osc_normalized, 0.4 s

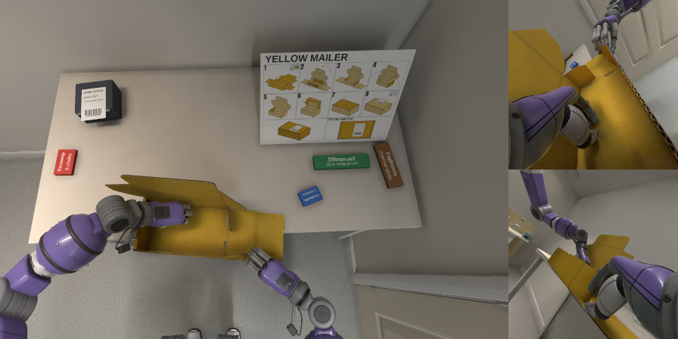R 393 -194 830, 47 57 -68, 43 52 73, 20, tips 15 28 124, 22 65 125, 3 63 124, -13 66 122. L 511 29 816, 6 1 -100, -16 99 0, 10, tips 15 -36 122, 21 -59 123, 4 -64 125, -12 -66 122. Base. Camera 369 -188 1721, 32 -1 -95, 0 -100 1

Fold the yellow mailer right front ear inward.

[0.188, 0.140, -0.003, -0.032, 0.014, 0.081, 0.53, 0.000, 0.000, 0.000, 0.000, 0.000, 0.000, 0.010, 0.008, 0.002, 0.000, 0.000, 0.000, 0.000, 0.000, 0.000, 0.000, 0.000, 0.000, 0.59, 0.000, 0.000, 0.000, 0.000, 0.000, 0.000, 0.000, 0.000, 0.000, 0.000, 0.000, 0.000, 0.000, 0.000, 0.000]
